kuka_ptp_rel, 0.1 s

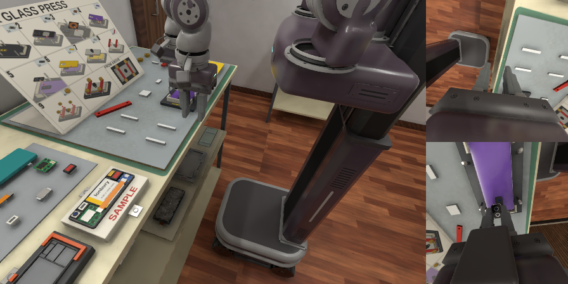R joints -35 41 29 79 0 30 124, 419 60 917, 1 0 -100, -100 -1 -1, 20. L joints 11 16 37 124 2 4 -103, 299 234 949, -1 0 -100, 100 0 -1, 30. Torso joints 796. Base. Camera 141 636 1253, 18 -71 -68, -95 -30 6

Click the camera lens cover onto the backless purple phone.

R: PTP_REL {A1 -0.03, A2 0.11, A3 0.11, A4 0.00, A5 0.00, A6 -0.22, A7 0.03}
R: GRIP(0.0)
L: GRIP(29.8)
